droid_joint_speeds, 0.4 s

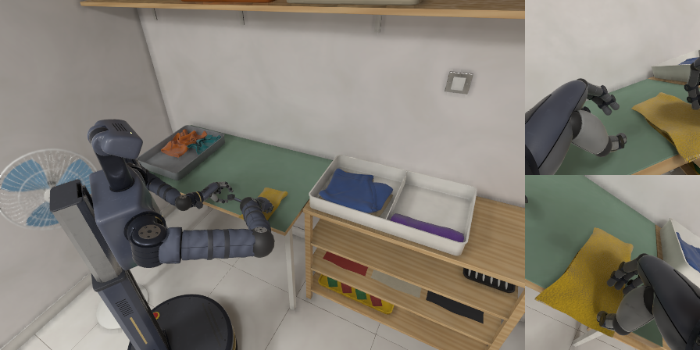R joints 77 21 -105 95 35 -39 74, 542 65 801, 3 22 -98, 84 52 14, 43, tips 15 16 124, 21 73 125, 4 76 125, -13 73 122, -28 75 109. L joints 7 54 -58 133 -49 -76 110, 450 213 849, 71 -9 -70, -67 -38 -64, 38, tips 15 -21 124, 24 -73 125, 6 -73 125, -10 -40 66, -22 -39 60. Torso joints 652. Base. Camera 121 -997 1880, 32 73 -60, 88 -46 -9

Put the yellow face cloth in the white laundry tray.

[-0.42, 0.32, 0.26, 0.34, -0.97, 0.02, 0.34, 0.61, -0.002, 0.003, -0.001, 0.000, 0.000, 0.000, 0.002, -0.003, 0.000, 0.000, 0.000, 0.000, 0.000, 0.000, 0.000, -0.09, -0.33, -0.21, -0.28, -0.63, -0.07, 0.07, 0.61, 0.000, 0.000, 0.000, 0.000, 0.000, 0.000, 0.000, 0.000, 0.000, 0.000, 0.000, 0.000, 0.000, 0.000, 0.000, 0.002, 0.000, 0.000, 0.000]
